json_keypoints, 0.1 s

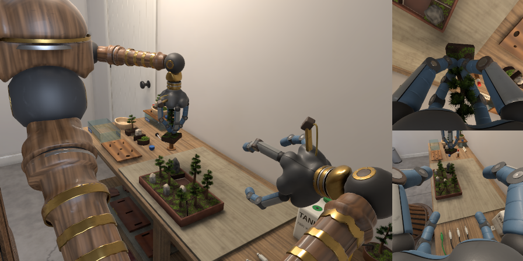R 533 -394 336, 23 91 -34, 63 -41 -66, 132, tips 0 -76 179, 76 0 179, 0 76 179, -76 0 179. L 637 219 197, 1 1 -100, -97 26 -1, 5, tips 0 13 178, 13 0 179, -1 -12 178, -12 0 178. Base. Camera -12 -808 690, 56 74 -38, 81 -58 6
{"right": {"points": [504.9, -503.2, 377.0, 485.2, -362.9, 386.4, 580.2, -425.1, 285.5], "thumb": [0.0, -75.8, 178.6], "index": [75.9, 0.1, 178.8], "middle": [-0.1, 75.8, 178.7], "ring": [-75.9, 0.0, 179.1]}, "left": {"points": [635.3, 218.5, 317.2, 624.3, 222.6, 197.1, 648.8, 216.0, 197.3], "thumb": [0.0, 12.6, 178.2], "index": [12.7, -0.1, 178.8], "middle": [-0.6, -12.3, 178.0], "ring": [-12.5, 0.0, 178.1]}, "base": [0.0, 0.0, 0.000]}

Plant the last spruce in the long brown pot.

{"right": {"points": [504.9, -503.2, 376.9, 485.1, -362.8, 386.4, 580.5, -425.2, 285.1], "thumb": [0.0, -75.5, 178.6], "index": [76.3, 0.1, 178.8], "middle": [-0.1, 76.2, 178.7], "ring": [-76.3, 0.0, 179.1]}, "left": {"points": [629.8, 200.3, 329.5, 622.3, 205.8, 209.5, 639.6, 195.8, 209.6], "thumb": [-1.0, 5.6, 174.2], "index": [0.4, -0.1, 171.9], "middle": [0.4, -1.6, 172.2], "ring": [-3.1, 0.0, 172.7]}, "base": [-0.2, 0.2, 0.000]}
